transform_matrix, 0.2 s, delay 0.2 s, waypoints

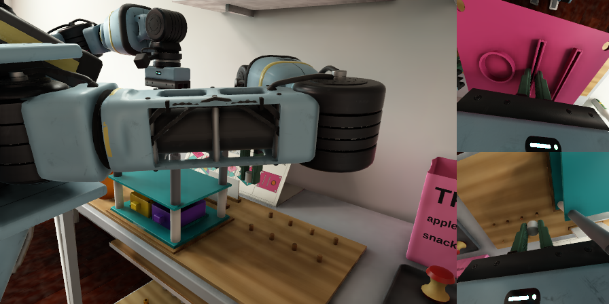R 484 -266 164, 1 0 -100, 6 100 0, 21. L 429 -51 271, 0 -1 -100, 2 100 -1, 11. Base. Camera -61 -621 417, 76 58 -29, 62 -78 5
right matrix: -0.998 0.059 0.013 0.484 0.059 0.998 0.002 -0.266 -0.012 0.003 -1.000 0.164; gripper: 0.021
left matrix: -1.000 0.025 -0.002 0.429 0.025 1.000 -0.006 -0.051 0.001 -0.006 -1.000 0.271; gripper: 0.011
base: 0.000 0.000 0.000

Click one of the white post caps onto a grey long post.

right matrix: -0.922 -0.387 0.002 0.408 -0.387 0.922 -0.001 -0.256 -0.001 -0.002 -1.000 0.281; gripper: 0.012
left matrix: -1.000 0.022 0.003 0.428 0.022 1.000 0.000 -0.051 -0.003 0.000 -1.000 0.273; gripper: 0.000
